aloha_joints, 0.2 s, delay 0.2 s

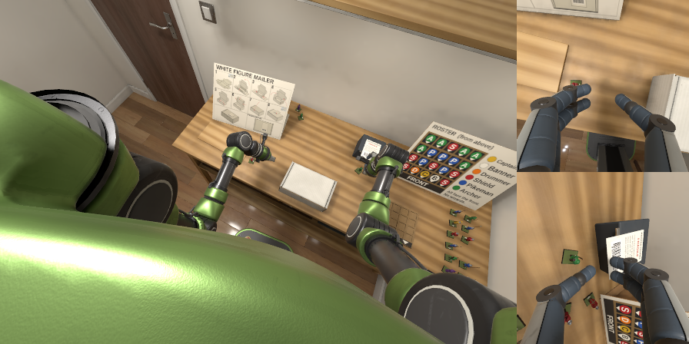R joints 10 21 65 0 -86 -4, 672 -320 93, 64 -7 -77, 76 -8 64, 20, tips 0 -19 146, 12 18 147, -12 18 147. L joints 2 -7 103 41 -80 80, 495 161 118, 34 0 -94, 1 -100 0, 34, tips 0 26 146, 12 -25 147, -12 -25 147. Torso joints 787. Base. Head 22 67. Camera 87 21 948, 36 15 -92, 37 -93 0
[0.031, -0.125, 1.796, 0.719, -1.388, 1.394, 0.27, 0.000, 0.026, 0.146, 0.012, -0.025, 0.147, -0.012, -0.025, 0.147, 0.177, 0.368, 1.133, 0.001, -1.501, -0.070, 0.16, 0.000, -0.019, 0.146, 0.012, 0.018, 0.147, -0.012, 0.018, 0.147, 0.787, 0.000, 0.000, 0.000, 0.384, 1.168]

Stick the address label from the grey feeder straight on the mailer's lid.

[0.031, -0.127, 1.798, 0.719, -1.388, 1.393, 0.27, 0.000, 0.026, 0.146, 0.012, -0.025, 0.147, -0.012, -0.025, 0.147, 0.170, 0.519, 0.855, 0.001, -1.374, -0.056, 0.12, 0.000, -0.014, 0.146, 0.012, 0.014, 0.147, -0.012, 0.014, 0.147, 0.787, 0.000, 0.000, 0.000, 0.384, 1.168]
